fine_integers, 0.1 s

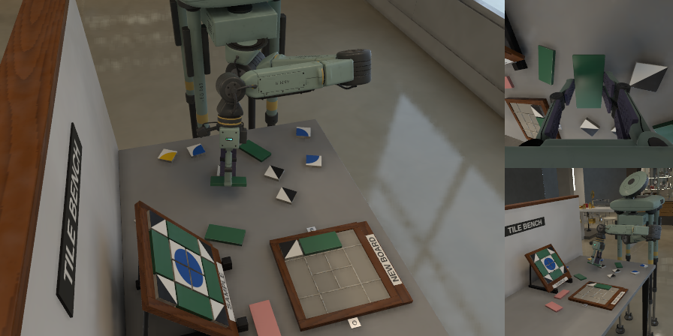R 575 -165 73, 33 -15 -93, -90 23 -36, 47. Base. Camera 1384 -358 885, -69 23 -69, 31 95 0
57486,-16510,7325,-17807,23307,-4865,4735,0,0,0

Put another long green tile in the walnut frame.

57966,-12687,7819,-19459,21664,-5097,3976,-13,-10,2
